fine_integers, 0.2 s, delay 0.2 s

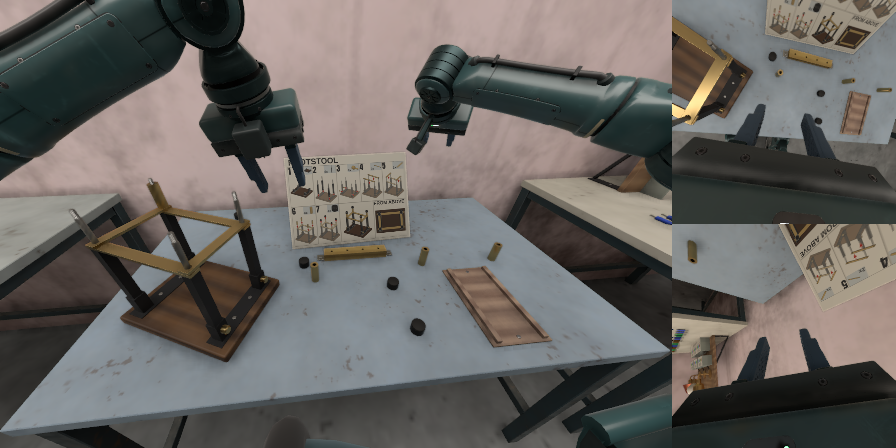R 628 -352 367, 61 -50 -61, 63 78 0, 43. L 463 11 358, 32 -19 -93, -13 -98 16, 51. Base. Head -10 34. Camera 116 -16 502, 82 -14 -56, -17 -98 0
62769,-35221,36690,7567,21272,-3692,4345,46295,1081,35807,29165,-1506,4940,5114,0,0,0,-1755,5941

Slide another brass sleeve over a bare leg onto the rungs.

62789,-35191,36689,7573,21270,-3712,4345,46311,1108,35806,29151,-1503,4952,5114,-1085,-314,-1909,-1731,5953
